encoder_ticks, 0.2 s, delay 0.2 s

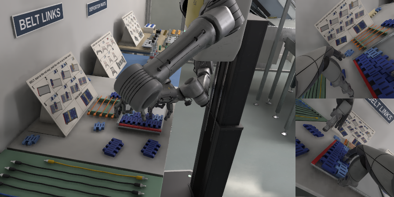R joints -21 9 -76 104 -66 -87 88, 227 7 56, 19 -7 -98, 94 -29 20, 61, tips 12 12 134, 26 88 135, 7 89 136, -11 44 70. L joints 56 44 -121 134 -9 -81 116, 370 95 115, 0 -1 -100, -96 28 -1, 104, tips 9 10 133, 26 -112 135, 6 -113 136, -11 -44 71. Torso joints 941. Base. Camera 429 1035 729, -12 -87 -48, -99 10 6
1804,2150,1183,3233,1295,1059,3046,61,12,12,134,26,88,135,7,89,136,-11,44,70,2690,2550,670,3570,1942,1121,3363,104,9,10,133,26,-112,135,6,-113,136,-11,-44,71,941,0,0,2048

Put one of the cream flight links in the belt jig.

1799,2177,1195,3294,1303,1052,3006,61,12,11,133,26,89,135,7,90,136,-11,44,70,2755,2594,614,3547,1879,1327,3250,103,9,10,133,26,-112,135,6,-113,136,-11,-44,71,940,0,0,2048
